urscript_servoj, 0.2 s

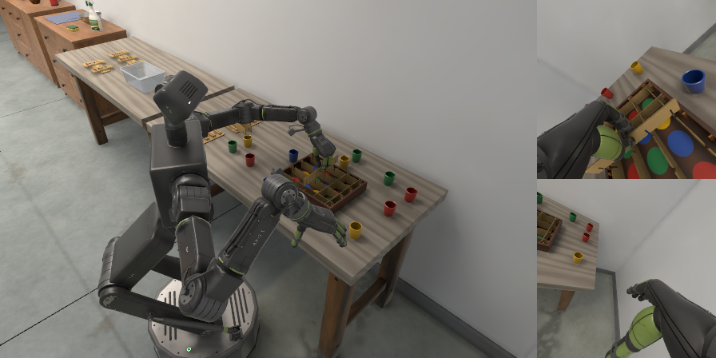R joints -16 86 61 115 91 -98 22, 349 -431 292, 0 0 -100, 100 0 0, 96, tips 15 -12 123, 21 106 124, 4 106 125, -13 107 122, -28 104 102. L joints 76 38 -68 84 90 -64 -24, 566 112 101, 6 -2 -100, -44 90 -4, 0, tips 16 -40 124, 24 -53 125, 7 -52 125, -10 -43 56, -22 -41 51. Torso joints 337. Base. Camera 88 -1054 1012, 17 77 -62, 98 -22 0
servoj([-0.2746, 1.5039, 1.0580, 2.0154, 1.5937, -1.7112, 0.3905]) # right
rq_move(0) # right
set_thumb([0.015, -0.012, 0.123]) # right
set_index([0.021, 0.106, 0.124]) # right
set_middle([0.004, 0.106, 0.125]) # right
set_ring([-0.013, 0.107, 0.122]) # right
set_little([-0.028, 0.104, 0.102]) # right
servoj([1.3220, 0.6558, -1.1846, 1.4630, 1.5642, -1.1200, -0.4142]) # left
rq_move(255) # left
set_thumb([0.016, -0.040, 0.124]) # left
set_index([0.024, -0.053, 0.125]) # left
set_middle([0.007, -0.052, 0.125]) # left
set_ring([-0.010, -0.043, 0.056]) # left
set_little([-0.022, -0.041, 0.051]) # left
set_torso([0.337])
set_base([0.000, 0.000, 0.0000])

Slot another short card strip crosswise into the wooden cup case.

servoj([1.3030, 0.6594, -1.1701, 1.4531, 1.5907, -1.1083, -0.4594]) # left
set_thumb([0.017, -0.054, 0.119]) # left
set_index([0.022, -0.046, 0.123]) # left
set_middle([0.006, -0.042, 0.119]) # left
set_little([-0.021, -0.041, 0.052]) # left
set_base([0.000, 0.000, 0.0003])
